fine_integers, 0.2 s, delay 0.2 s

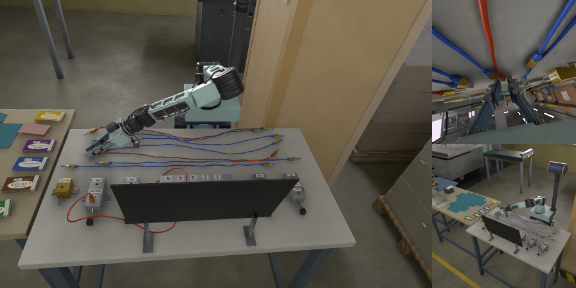R 327 -493 952, 10 -82 -56, 99 13 0, 19. Base. Camera 1202 -153 1809, -72 14 -68, 11 99 9
32728,-49280,95181,15117,17228,-8012,1872,0,0,0

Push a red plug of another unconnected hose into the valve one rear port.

32729,-49285,95083,15127,17311,-8060,0,-1,7,1
